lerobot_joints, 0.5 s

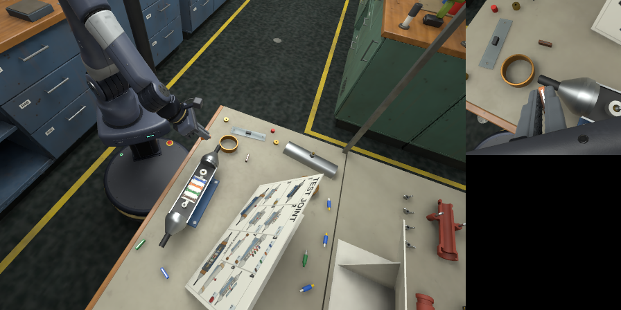R joints -29 15 115 54 34 81, 360 281 156, 16 60 -78, 99 -10 12, 7. Torso joints 455. Base. Camera 849 149 785, -50 26 -83, 35 93 8
{"j1.pos": -29.0, "j2.pos": 14.8, "j3.pos": 115.1, "j4.pos": 53.9, "j5.pos": 33.7, "j6.pos": 80.6, "grip.pos": 6, "t1.pos": 454.7, "forward.pos": 0.0, "left.pos": 0.0, "turn_left.pos": 0.0}

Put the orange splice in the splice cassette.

{"j1.pos": -21.3, "j2.pos": 18.7, "j3.pos": 110.2, "j4.pos": 50.7, "j5.pos": 28.0, "j6.pos": 96.2, "grip.pos": 4, "t1.pos": 454.7, "forward.pos": 0.1, "left.pos": -0.1, "turn_left.pos": 0.0}
